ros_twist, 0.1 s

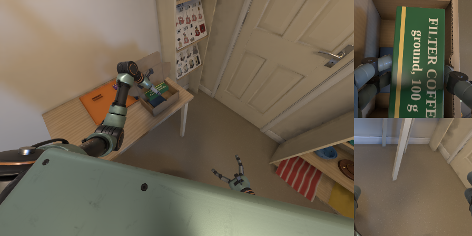R 297 -222 -1, 78 37 -50, 56 -77 31, 126, tips 0 -75 146, 12 74 147, -12 74 147. L 631 265 136, 38 -31 -87, -58 -81 3, 55, tips 0 42 145, 12 -30 147, -12 -30 147. Base. Head 12 58. Camera 120 14 685, 52 11 -85, 21 -98 0

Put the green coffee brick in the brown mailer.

right_twist: {linear: {x: 0.000, y: 0.000, z: 0.000}, angular: {x: 0.00, y: 0.00, z: 0.00}}
right_gripper: {position: 0.126}
right_thumb: {thumb_x: 0.000, thumb_y: 0.000, thumb_z: 0.000}
right_index: {index_x: 0.000, index_y: 0.000, index_z: 0.000}
right_middle: {middle_x: 0.000, middle_y: 0.000, middle_z: 0.000}
left_twist: {linear: {x: 0.054, y: -0.022, z: -0.012}, angular: {x: 0.03, y: -0.13, z: 0.05}}
left_gripper: {position: 0.040}
left_thumb: {thumb_x: 0.000, thumb_y: 0.000, thumb_z: 0.000}
left_index: {index_x: 0.000, index_y: 0.000, index_z: 0.000}
left_middle: {middle_x: 0.000, middle_y: 0.000, middle_z: 0.000}
cmd_vel: {linear: {x: 0.000, y: 0.000}, angular: {z: 0.00}}
head: {pan: 0.00, tilt: 0.00}
